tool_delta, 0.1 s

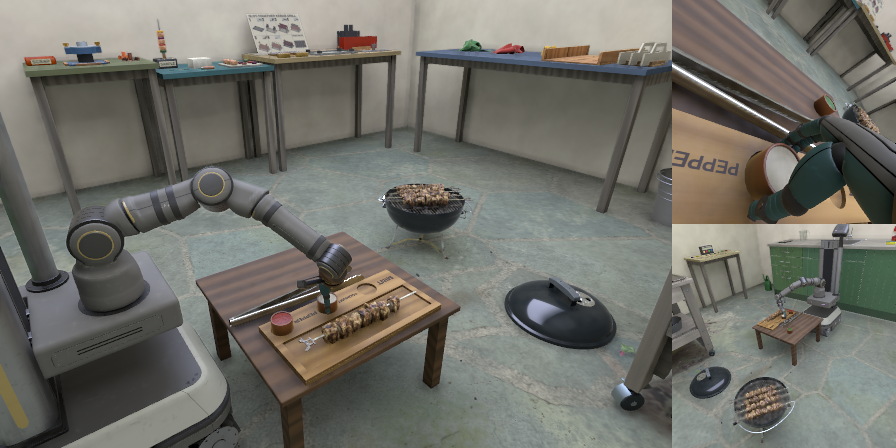R -32 679 906, 0 100 0, -11 0 99, 65, tips 13 1 105, 18 78 105, 3 78 105. Base. Camera 1019, 0 44 90, 100 1 0

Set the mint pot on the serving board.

R500500499500500500504t500499500i500502500m500502500 B500500500
